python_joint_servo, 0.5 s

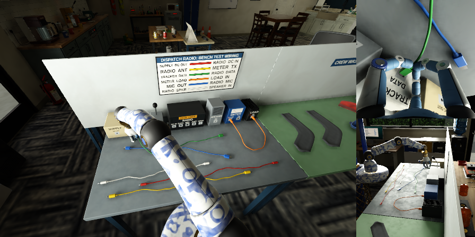R joints -29 62 4 53 -19 59 -58, 651 283 28, 22 -13 -97, -10 98 -15, 2, tips 0 -15 133, 2 2 132, -8 6 133. Torso joints 541. Base. Head -10 42. Camera 21 137 722, 73 -13 -67, -17 -99 0
arm.servo_j([-0.501, 1.084, 0.065, 0.931, -0.328, 1.022, -1.005])
arm.gripper.move(0.002)
arm.move_thumb(0.000, -0.015, 0.133)
arm.move_index(0.002, 0.002, 0.132)
arm.move_middle(-0.008, 0.006, 0.133)
torso.move(0.541)
base.move(0.000, 0.000, 0.000)
head.move(-0.173, 0.734)

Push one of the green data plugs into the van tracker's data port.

arm.servo_j([-0.489, 1.058, 0.064, 0.973, -0.332, 0.957, -0.999])
arm.gripper.move(0.000)
arm.move_thumb(0.000, -0.005, 0.127)
arm.move_index(-0.009, -0.005, 0.122)
arm.move_middle(0.003, -0.002, 0.124)
